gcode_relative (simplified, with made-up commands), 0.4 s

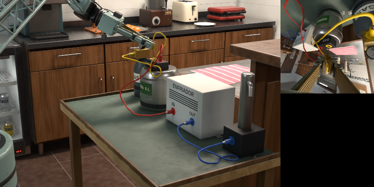R 894 650 299, 68 -58 -44, 64 77 -1, 14. Camera -10 -1033 651, 43 85 -30, 89 -46 -1

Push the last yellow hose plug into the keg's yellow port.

G91 G1 X0.2 Y0.1 Z-10.0 A-0.5 B0.1 C0.5 S0.0
